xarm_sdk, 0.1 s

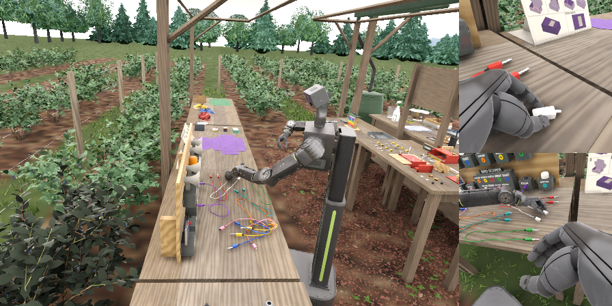R 269 -378 1021, -36 67 -65, 93 33 -17, 21, tips 12 23 105, 18 56 105, 3 57 105, -10 57 102, -23 58 92. L 598 -136 811, -4 -67 -74, -100 5 0, 0, tips 14 -31 104, 16 -51 106, 5 -37 54, -8 -33 49, -18 -34 44. Base. Camera 108 1770 1739, 24 -90 -35, -96 -28 5
right.set_servo_cartesian([268.6, -377.8, 1021.4, -165.3, -47.4, 98.8])
right.set_gripper_position(222)
right.move_thumb(12.2, 22.5, 104.6)
right.move_index(17.6, 55.8, 105.1)
right.move_middle(3.4, 56.5, 104.8)
right.move_ring(-10.4, 56.8, 102.3)
right.move_little(-23.2, 58.1, 91.8)
left.set_servo_cartesian([598.5, -136.3, 810.5, 179.9, -41.9, -92.8])
left.set_gripper_position(0)
left.move_thumb(14.4, -31.3, 104.2)
left.move_index(16.4, -50.8, 105.6)
left.move_middle(5.4, -36.7, 53.8)
left.move_ring(-8.1, -33.5, 48.8)
left.move_little(-17.9, -33.5, 44.3)
base.move(0.0, 0.0, 0.0)

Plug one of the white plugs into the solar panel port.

right.set_servo_cartesian([268.8, -377.7, 1021.4, -165.2, -47.4, 98.7])
right.set_gripper_position(224)
right.move_index(17.6, 56.2, 105.1)
right.move_middle(3.4, 56.7, 104.9)
right.move_ring(-10.5, 56.9, 102.3)
right.move_little(-23.1, 58.5, 91.8)
left.set_servo_cartesian([599.0, -136.0, 831.3, 179.4, -42.1, -92.5])
left.move_thumb(14.5, -48.5, 97.1)
left.move_index(16.0, -33.0, 98.1)
left.move_middle(5.4, -37.7, 53.0)
left.move_ring(-8.1, -34.5, 47.9)
left.move_little(-17.9, -34.5, 43.3)
